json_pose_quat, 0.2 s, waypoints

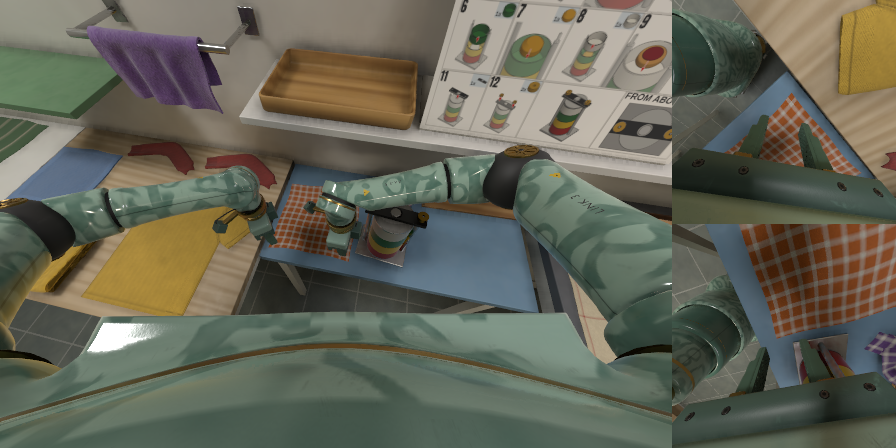R 358 -26 86, -2 -9 -100, 96 -26 0, 43. L 394 187 81, -3 -8 -100, 92 40 -6, 43. Base. Camera 105 0 662, 48 0 -88, -1 -100 0
{"right": {"position": [0.358, -0.026, 0.086], "rotation": [0.029, 0.794, 0.606, -0.035], "gripper": 0.043}, "left": {"position": [0.394, 0.187, 0.081], "rotation": [0.009, 0.548, 0.835, -0.041], "gripper": 0.043}, "base": [0.000, 0.000, 0.000]}

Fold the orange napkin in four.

{"right": {"position": [0.362, -0.028, 0.073], "rotation": [0.030, 0.794, 0.606, -0.033]}, "left": {"position": [0.400, 0.190, 0.072], "rotation": [0.008, 0.606, 0.795, -0.030]}}
